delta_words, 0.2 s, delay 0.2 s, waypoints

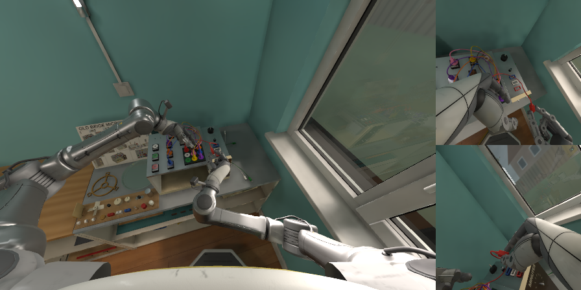R -19 511 394, -34 23 91, 91 -17 38, 0, tips 17 39 134, 17 63 135, 7 48 68, -11 47 60. L -108 474 420, 69 59 -42, 0 -57 -82, 22, tips 14 -24 134, 16 -77 135, 7 -47 80, -11 -44 71. Base. Head 0 49. Camera 1635, 0 75 66, 100 0 0

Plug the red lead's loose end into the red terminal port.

R right 0 tipaway 0 open 1t500507498i501492498m500500499r500500500 L right 29 down 14 near 1 tipnear 12 ccw 10 tipright 2 close 1t500501500i500500500m500500500r500501500 B500500500 E499500
